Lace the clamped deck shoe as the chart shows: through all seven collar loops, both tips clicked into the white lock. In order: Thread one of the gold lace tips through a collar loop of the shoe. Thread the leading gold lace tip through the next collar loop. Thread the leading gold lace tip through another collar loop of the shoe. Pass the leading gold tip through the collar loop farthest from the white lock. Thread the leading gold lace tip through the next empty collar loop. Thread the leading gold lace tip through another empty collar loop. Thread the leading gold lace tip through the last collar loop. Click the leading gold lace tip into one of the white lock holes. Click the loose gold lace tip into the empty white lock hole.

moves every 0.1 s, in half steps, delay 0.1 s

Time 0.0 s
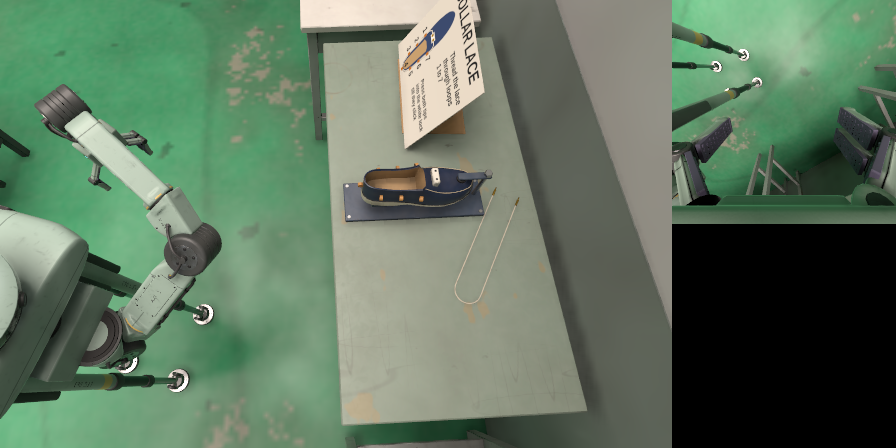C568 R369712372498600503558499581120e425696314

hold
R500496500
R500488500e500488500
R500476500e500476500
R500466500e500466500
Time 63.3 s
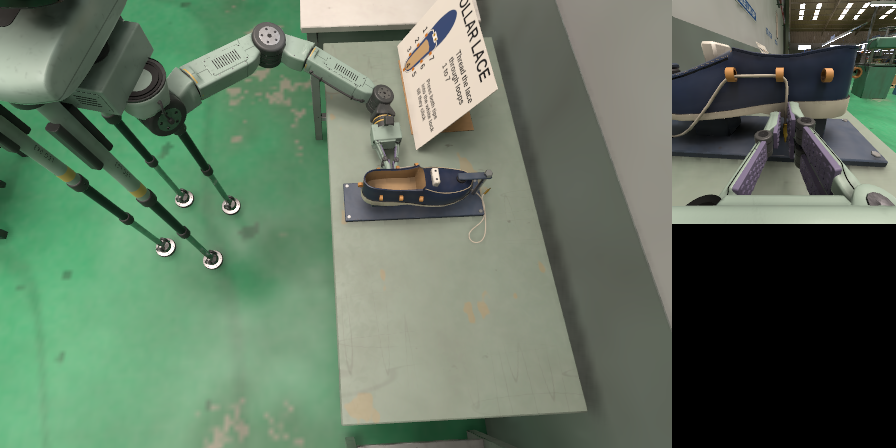C568 R541738382510504401400500490008e453710471

hold
hold
hold
hold
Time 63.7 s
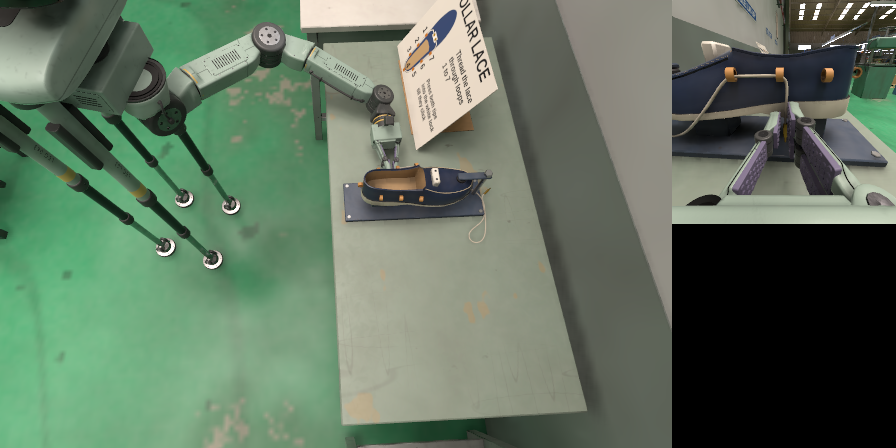C568 R541738382510504401400500490008e453710471

hold
hold
hold
hold
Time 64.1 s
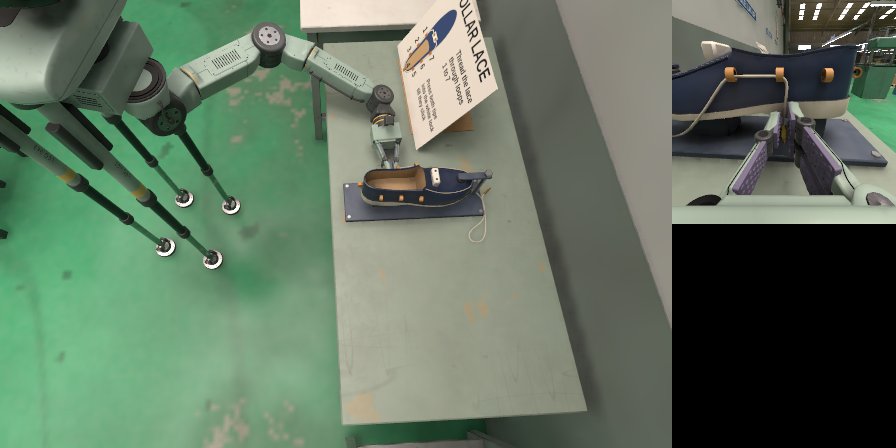C568 R541738382510504401400500490008e453710471

hold
hold
hold
hold
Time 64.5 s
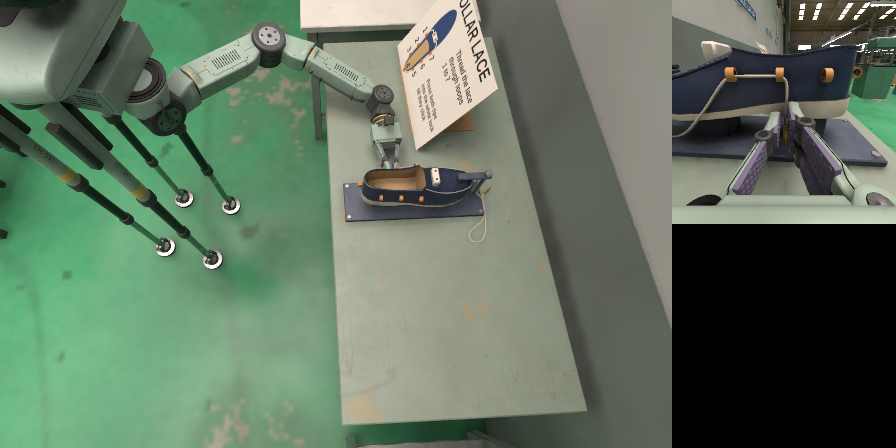C568 R541738382510504401400500490008e453710471

hold
hold
hold
hold
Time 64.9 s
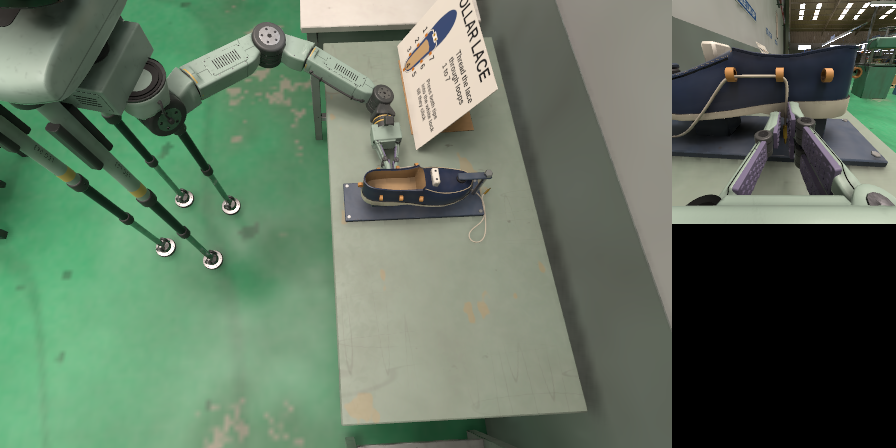C568 R541738382510504401400500490008e453710471

hold
hold
hold
hold
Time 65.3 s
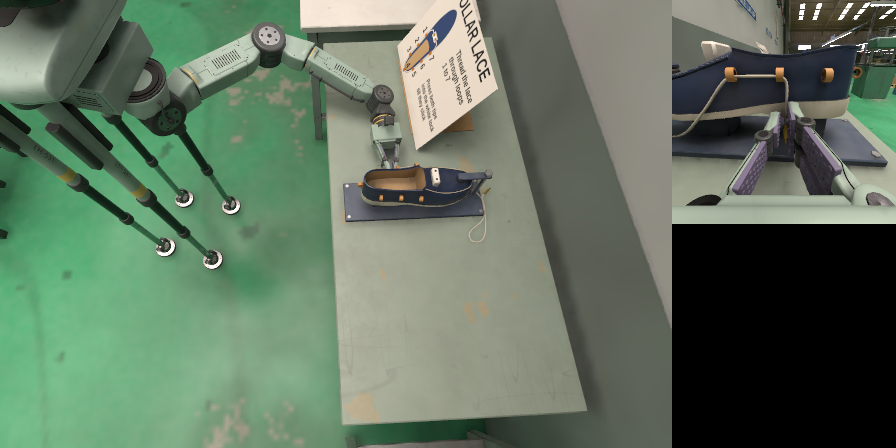C568 R541738382510504401400500490008e453710471

hold
hold
hold
hold
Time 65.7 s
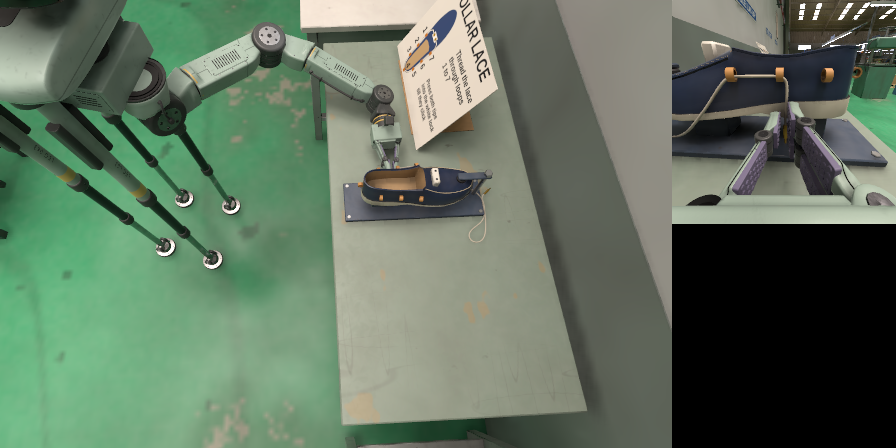C568 R541738382510504401400500490008e453710471

hold
hold
hold
hold
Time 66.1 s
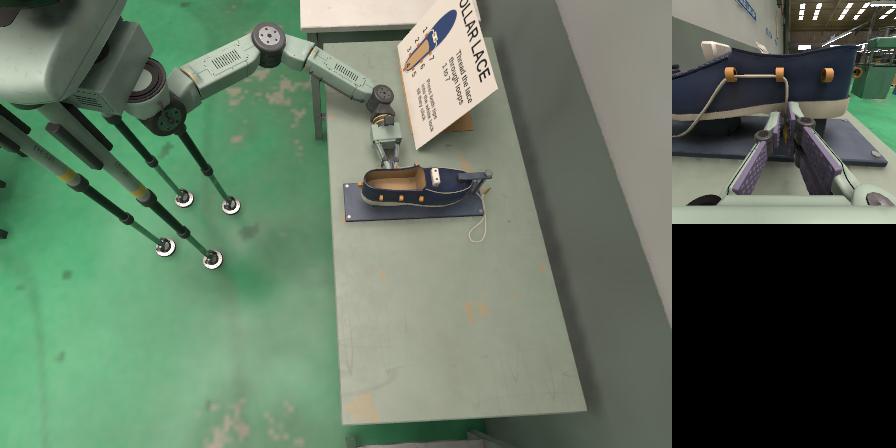C568 R541738382510504401400500490008e453710471

hold
hold
hold
hold
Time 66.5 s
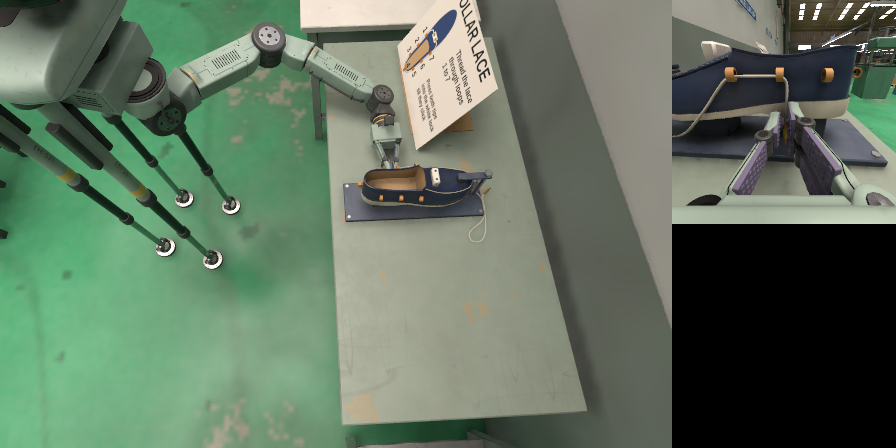C568 R541738382510504401400500490008e453710471

hold
hold
hold
hold
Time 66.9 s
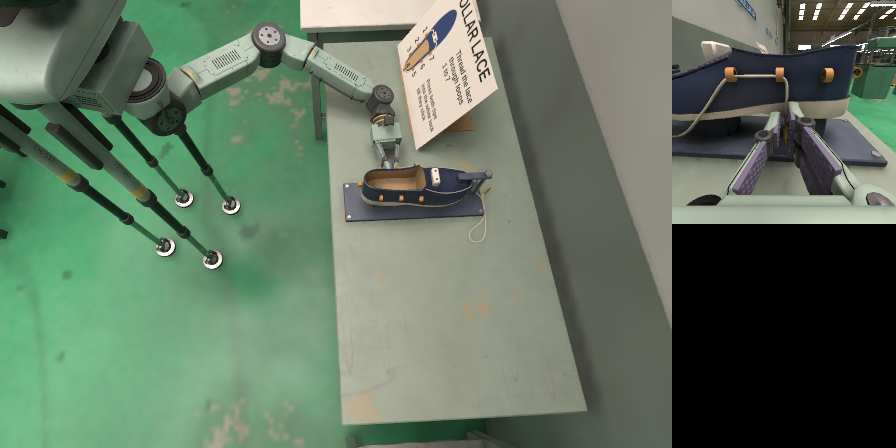C568 R541738382510504401400500490008e453710471

hold
hold
hold
hold
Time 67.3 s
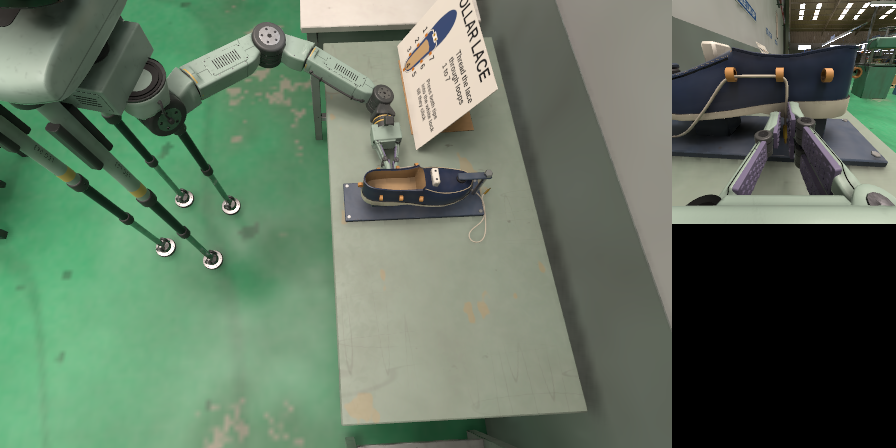C568 R541738382510504401400500490008e453710471

hold
hold
hold
hold
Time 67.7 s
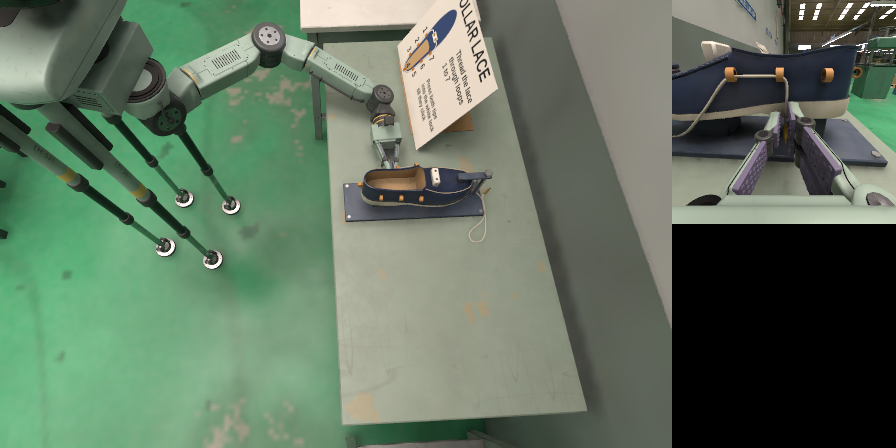C568 R541738382510504401400500490008e453710471

hold
hold
hold
hold
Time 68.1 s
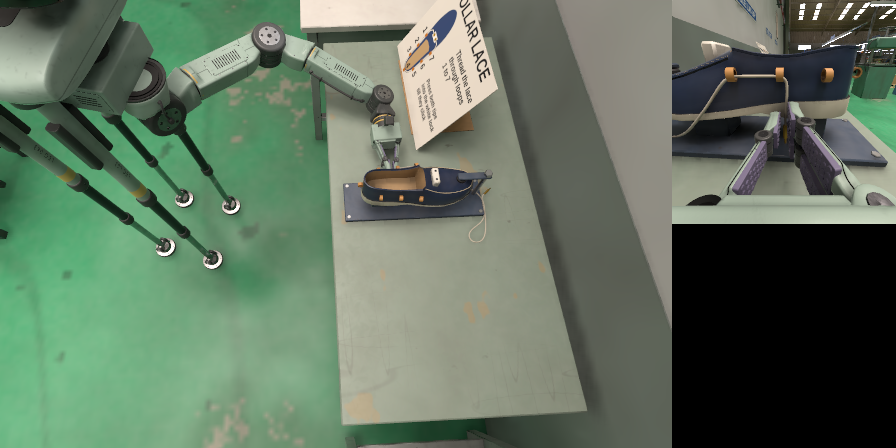C568 R541738382510504401400500490008e453710471

hold
hold
hold
hold
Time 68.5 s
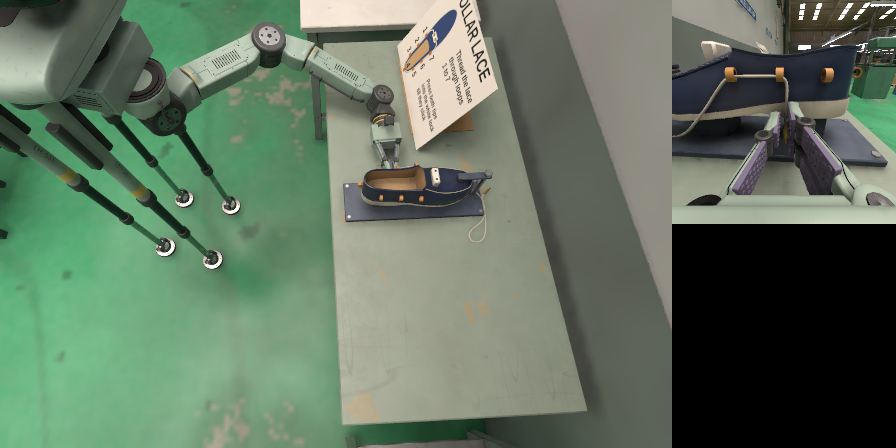C568 R541738382510504401400500490008e453710471

R497502497498502499500
R496506499496502499500
R499506496
R500504492498500499500
